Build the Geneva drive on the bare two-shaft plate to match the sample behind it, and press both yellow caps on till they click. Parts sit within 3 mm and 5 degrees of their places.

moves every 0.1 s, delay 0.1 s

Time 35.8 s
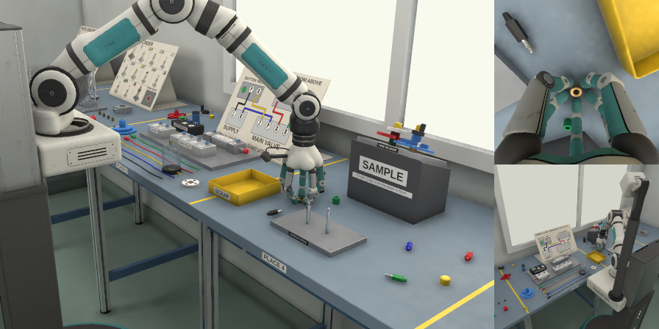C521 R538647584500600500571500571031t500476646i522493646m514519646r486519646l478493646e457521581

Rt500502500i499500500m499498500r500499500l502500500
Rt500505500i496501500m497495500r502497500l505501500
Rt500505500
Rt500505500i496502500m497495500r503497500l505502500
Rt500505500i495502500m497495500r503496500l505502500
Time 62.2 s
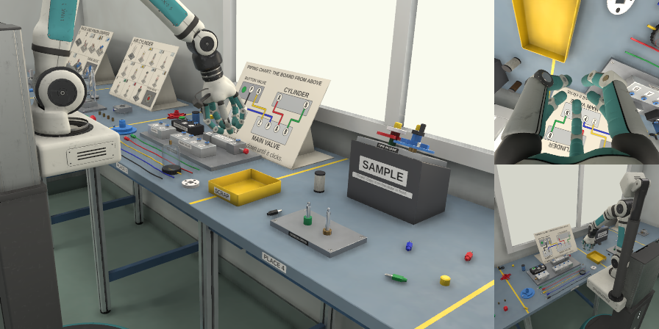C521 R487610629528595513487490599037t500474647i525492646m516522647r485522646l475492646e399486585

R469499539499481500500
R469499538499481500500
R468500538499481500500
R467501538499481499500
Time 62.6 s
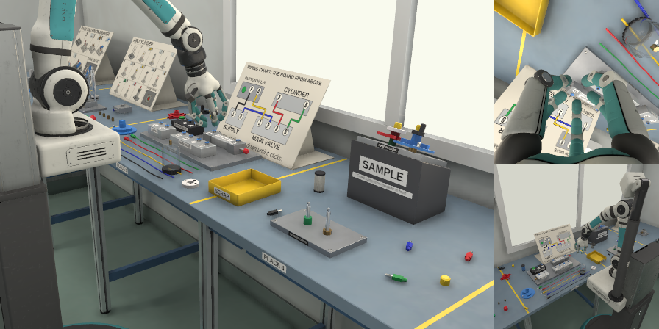C521 R472610646524595518459493591037t500474647i525492646m516522647r485522646l475492646e395486586

R466501537499481499500
R466500536500482500500
R466500536500482500500
R465501535500481499500
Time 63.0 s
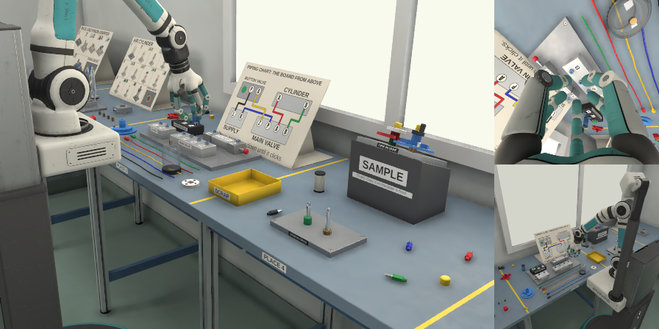C521 R457611663520595522435496576037t500474647i525492646m516522647r485522646l475492646e394486588

R464502535500481499500
R464502535501481499500
R464502535501482498500
R464502534500482498500
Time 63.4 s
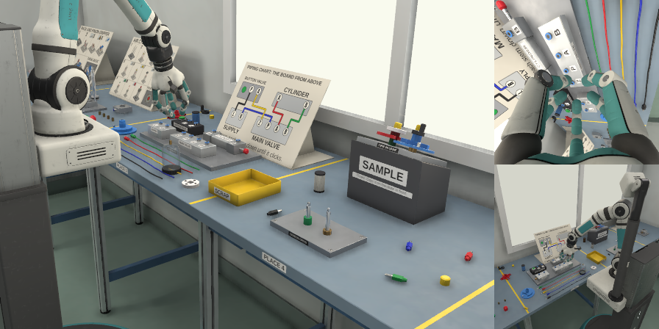C521 R441612678516595527416499555037t500474647i525492646m516522647r485522646l475492646e394487592

R464503534500481499500
R464503533501481499500
R464503533501481498500
R463504534501481498500
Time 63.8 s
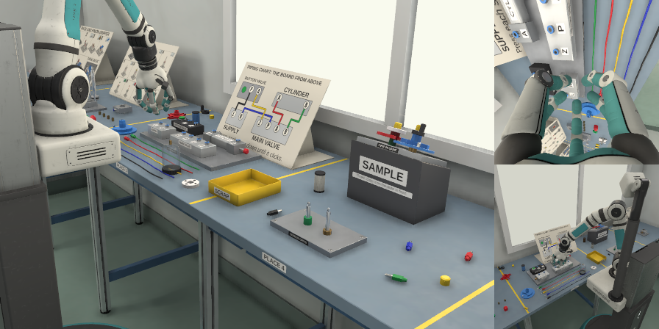C521 R424613693511595530404502529037t500474647i525492646m516522647r485522646l475492646e393488599

R463505534501482498500
R464506534501482497500
R464506534501482497500
R464506534502481498500
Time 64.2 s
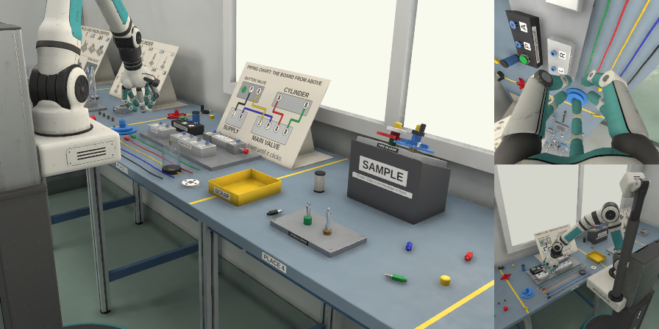C521 R408616709507594533400507501037t500474647i525492646m516522647r485522646l475492646e391491610

R465507534502481498500
R466509534502482497500
R466510534502482496500
R467511534502482496500
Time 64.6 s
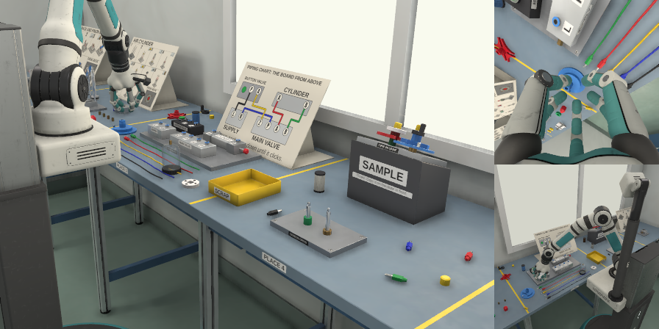C521 R392620724502594535404512474037t500474647i525492646m516522647r485522646l475492646e388496621

R470511532502484496500
R475510527501487496500
R481508521501489496500
R490504511
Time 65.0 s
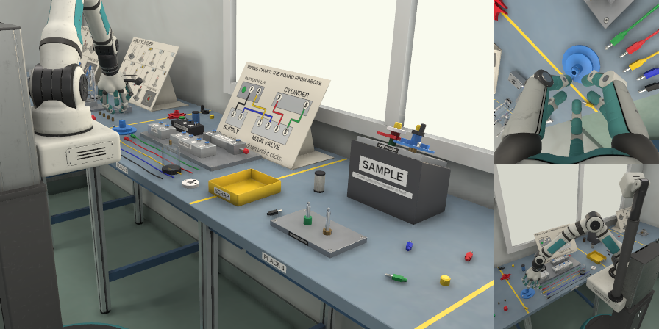C521 R380625738500593536414518453037t500474647i525492646m516522647r485522646l475492646e384504633

R498500502501498500500
hold
hold
R500499499
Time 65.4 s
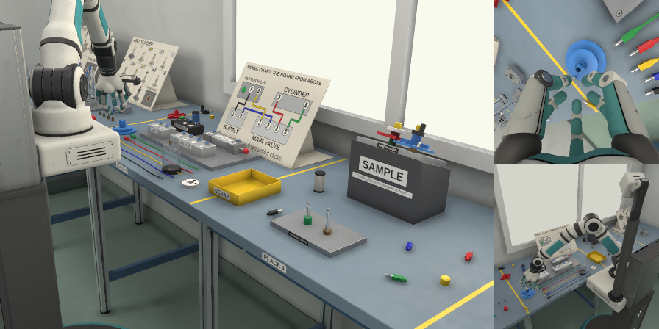C521 R378626740499593537416519450037t500474647i525492646m516522647r485522646l475492646e383506635

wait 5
R501498498
hold
R500499498
hold
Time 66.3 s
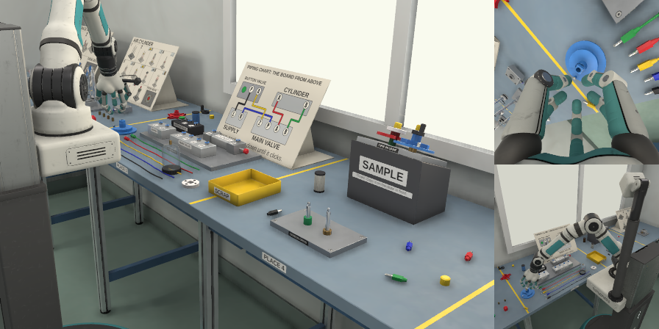C521 R378626739499593537416519450037t500474647i525492646m516522647r485522646l475492646e383505635

hold
R505501503494500500500
R509503508487500499500
R510505510484500500500
R509507508484500500500
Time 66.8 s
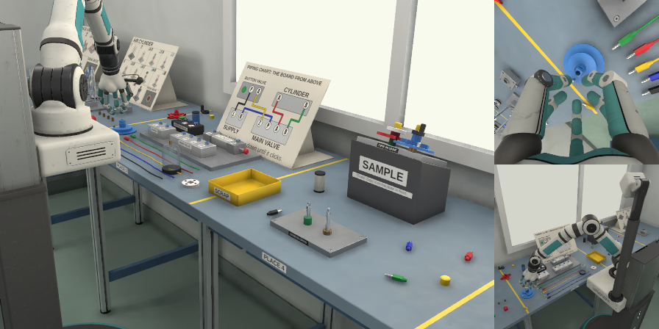C521 R380627741500596528416515448037t500474647i525492646m516522647r485522646l475492646e384509639

R506510505485500500500
R503513503486500500500
R501518501490500500500
R501523499495500500500
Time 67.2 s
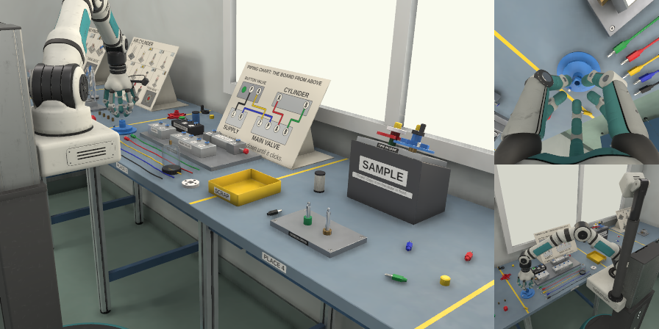C521 R383632743500600505416502446037t500474647i525492646m516522647r485522646l475492646e385521650

R500521498
R500515499
R500507499
R500501499
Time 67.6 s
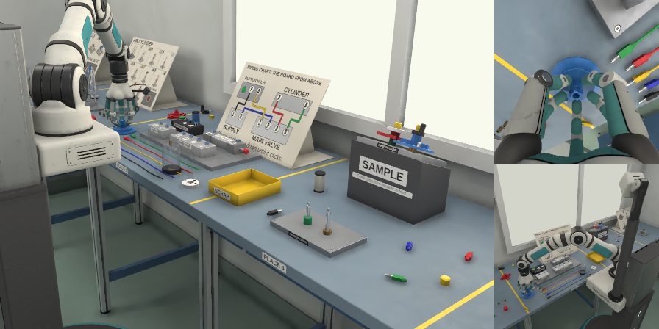C521 R383641743500600500416500446037t500474647i525492646m516522647r485522646l475492646e385528654

hold
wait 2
Rt500504500i497501500m498497500r502497500l503501500
Rt500505500i496501500m497496500r503496500l504501500
Rt500505500i496501500m497496500l504501500
